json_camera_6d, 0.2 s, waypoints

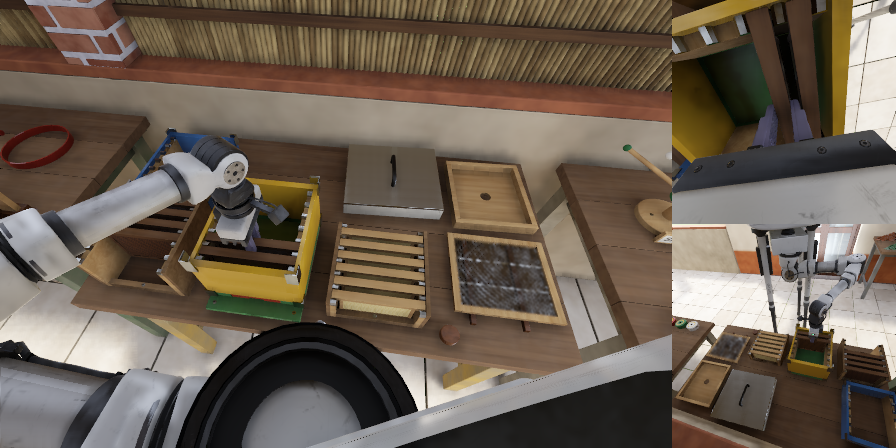R -176 37 634, -1 58 82, -13 81 -57, 20. Base. Head -15 54. Camera 709, 0 -58 -81
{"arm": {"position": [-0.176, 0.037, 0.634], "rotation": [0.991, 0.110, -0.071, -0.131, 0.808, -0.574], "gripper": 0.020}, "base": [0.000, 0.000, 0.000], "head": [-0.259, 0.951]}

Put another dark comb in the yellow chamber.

{"arm": {"position": [-0.176, 0.037, 0.634], "rotation": [0.991, 0.110, -0.071, -0.131, 0.808, -0.574], "gripper": 0.030}, "base": [0.000, 0.000, 0.001], "head": [-0.258, 0.950]}
